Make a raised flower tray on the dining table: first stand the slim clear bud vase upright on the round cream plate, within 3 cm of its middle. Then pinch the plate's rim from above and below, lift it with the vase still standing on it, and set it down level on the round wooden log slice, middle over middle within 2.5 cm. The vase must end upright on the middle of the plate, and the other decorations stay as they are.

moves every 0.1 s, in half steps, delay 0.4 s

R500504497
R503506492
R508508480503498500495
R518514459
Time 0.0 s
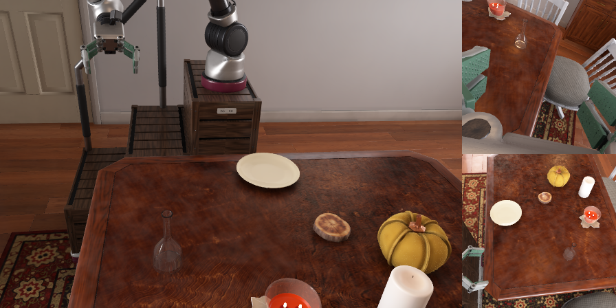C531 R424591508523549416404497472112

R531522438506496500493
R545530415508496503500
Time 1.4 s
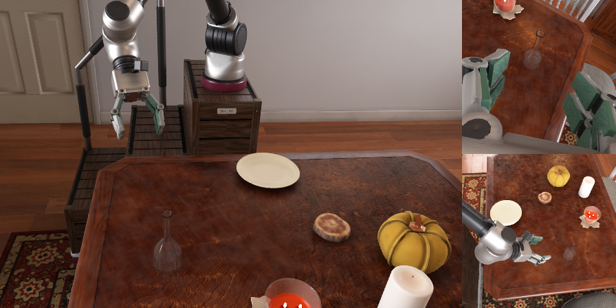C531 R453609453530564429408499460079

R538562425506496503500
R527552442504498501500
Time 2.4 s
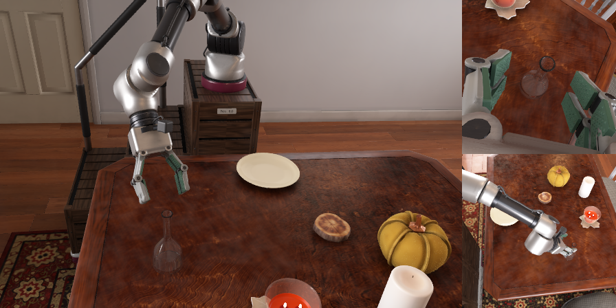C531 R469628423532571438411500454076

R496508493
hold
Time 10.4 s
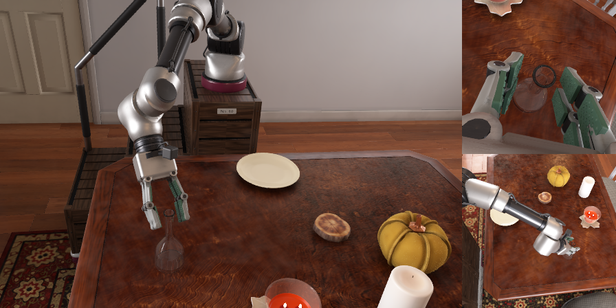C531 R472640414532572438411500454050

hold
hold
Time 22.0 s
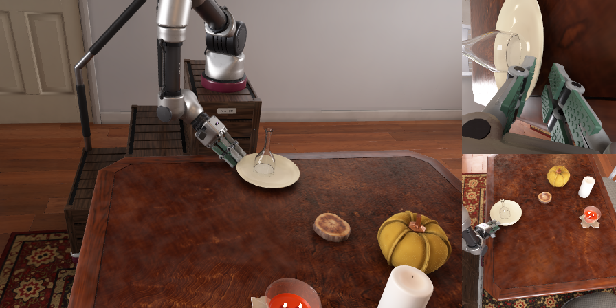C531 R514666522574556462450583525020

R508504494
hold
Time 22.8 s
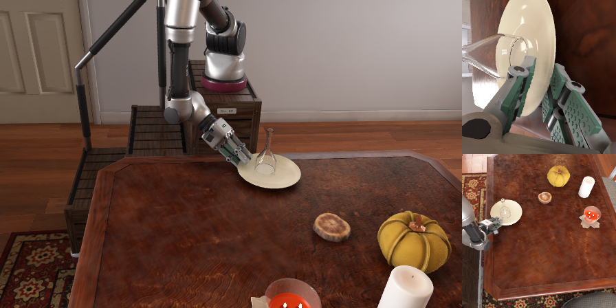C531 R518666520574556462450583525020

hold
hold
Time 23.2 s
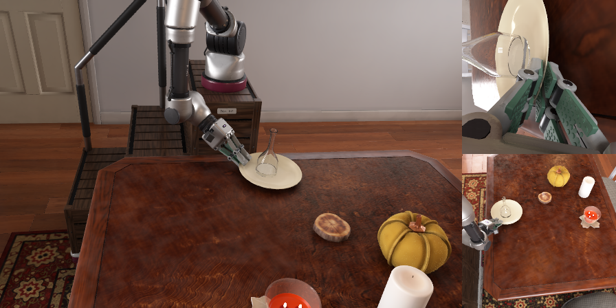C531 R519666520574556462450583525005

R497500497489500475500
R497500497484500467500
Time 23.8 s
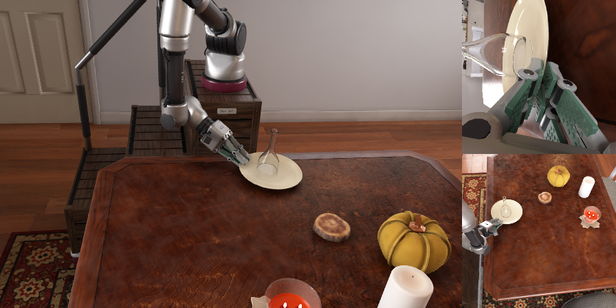C531 R519666520580543459462590520006

R500492497490500479500
R500492497494500486500
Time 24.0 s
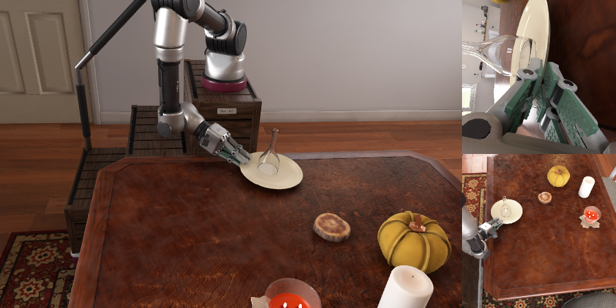C531 R519665519585531457472595514007

R500494497497500492500
R499492499499500493500
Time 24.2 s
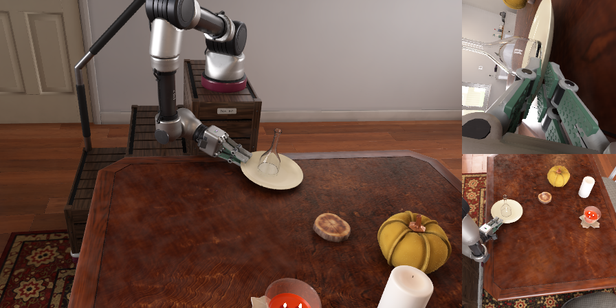C531 R519664519587523456479597510009

R499492499496500493500
R499492499496500493500
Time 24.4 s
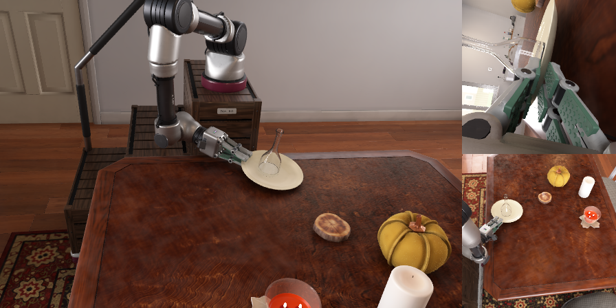C531 R519663519588516455485599507010

R500496497
R499498499
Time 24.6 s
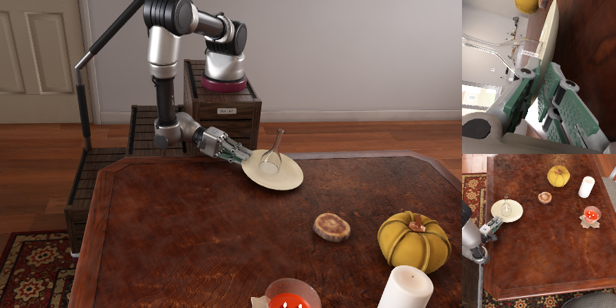C531 R519662519588515455487599507010

R499500499499500496500
hold
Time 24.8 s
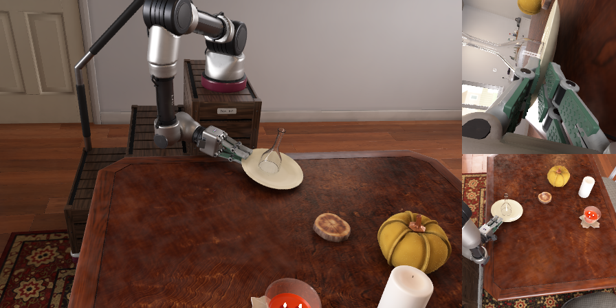C531 R519662519588514455488599506010

hold
R501496496
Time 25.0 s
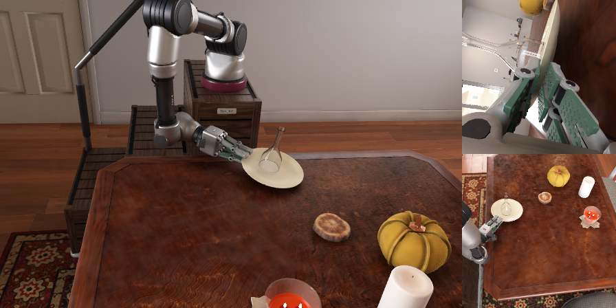C531 R519661519588513455488599506010

R504490490
R510478482499504496500
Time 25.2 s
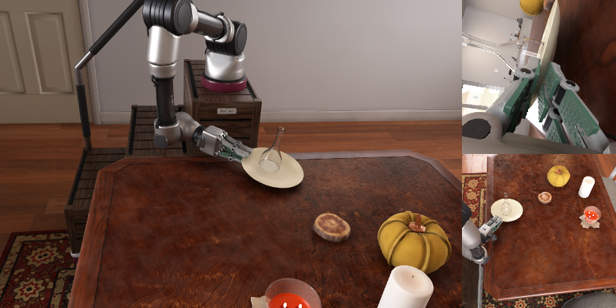C531 R519661519588513455489599506010

R516470473496506493500
R525464460496506490500
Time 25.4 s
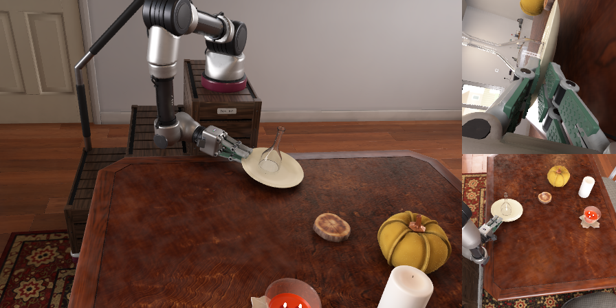C531 R519661519588513455489599506010

R535466448494506489500
R547474431494510489500
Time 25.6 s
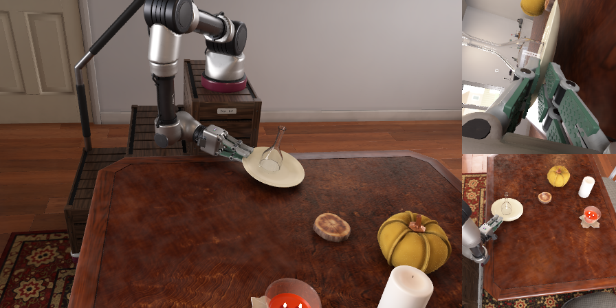C531 R520659518588513454489599506010

R554486421494512492500
R558496414496510493500
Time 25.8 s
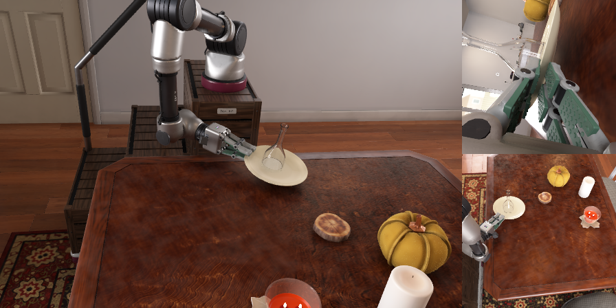C531 R522655514587510452491599505010

R559500412497510494500
R561502411499510496500
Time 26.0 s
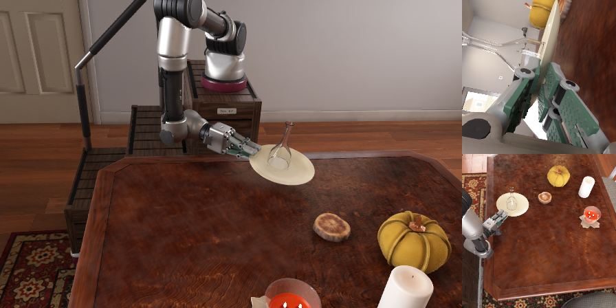C531 R527652508585507448494600504010

R559502412497512497500
R556506415497512497500
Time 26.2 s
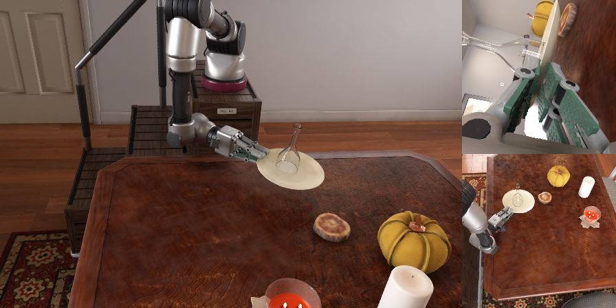C531 R533651499583505445496600503010

R552510422499510499500
R548516429500508500500
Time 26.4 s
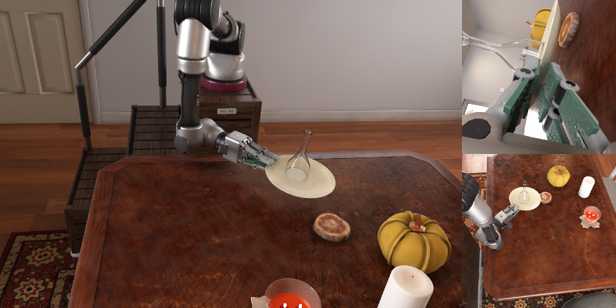C531 R539651490581505442496600503010

R541518436501508501500
R534520446501508501500
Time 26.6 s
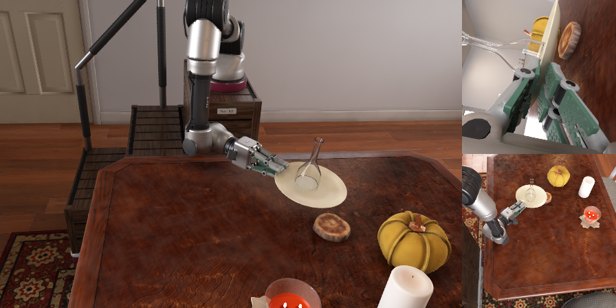C531 R545651481579504438496600503010

R525520458501506501500
R517518472
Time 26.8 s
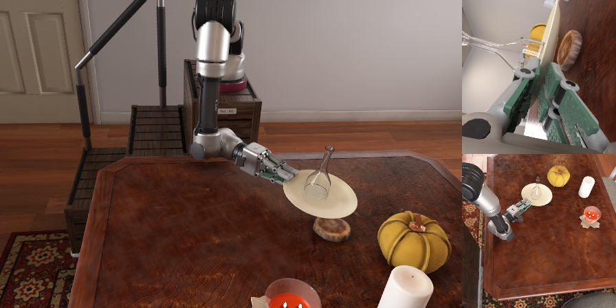C531 R550652474577505436496600503010

R508512480500502500500
R503508489
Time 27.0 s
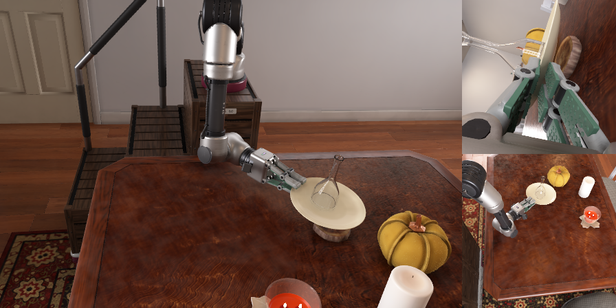C531 R554654468575507434494600505010

hold
hold
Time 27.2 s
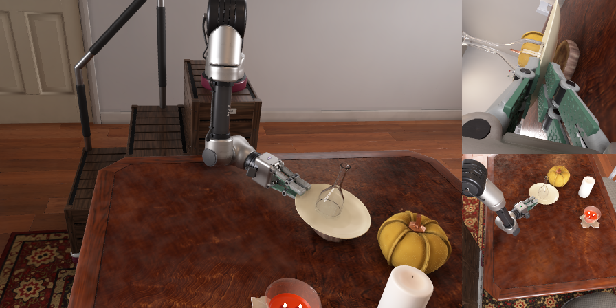C531 R556656465574509433494600506010

hold
R499504499499500496500
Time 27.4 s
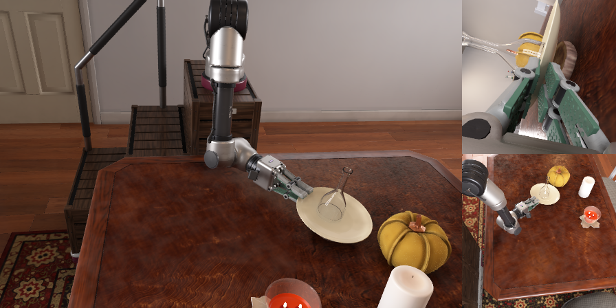C531 R556657464573510433493600506010

R499508499
R499512496
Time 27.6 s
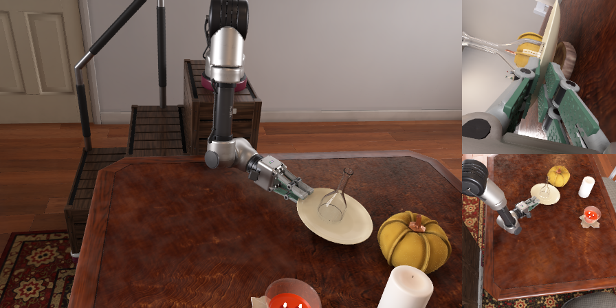C531 R556657464573510433493600506010

R499514496499500499500
R499514499501500501500
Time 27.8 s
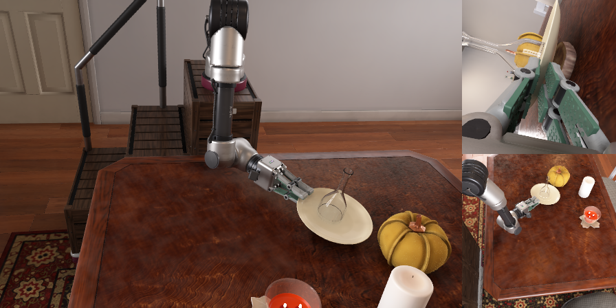C531 R556657464574510433493600506010

R497514500504500504500
R499516499508500508500
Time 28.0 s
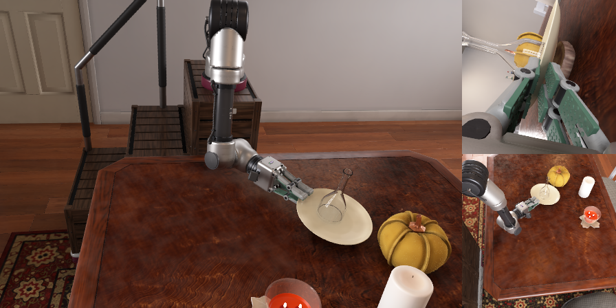C531 R556658464574509433493600507010

R499516499511498511500
R499512499511500514500
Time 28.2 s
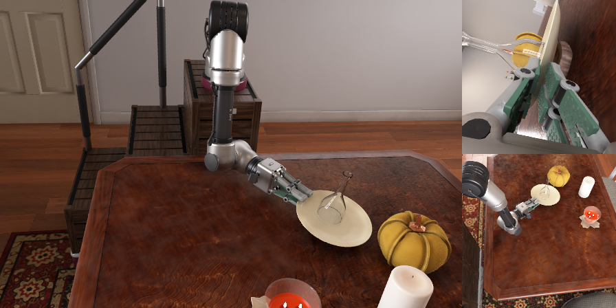C531 R556659464573510433493599507010

R497510500513500516500
R497508500513500513500
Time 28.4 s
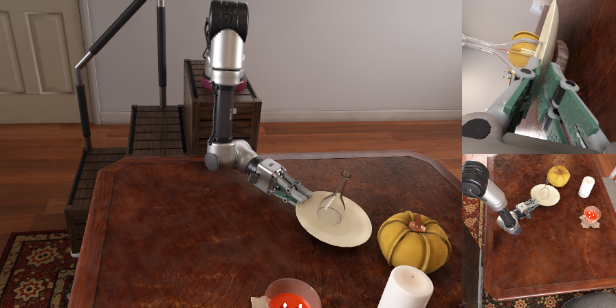C531 R556660464573514433490599510009

R496504499510500510500
R497502497506500506500
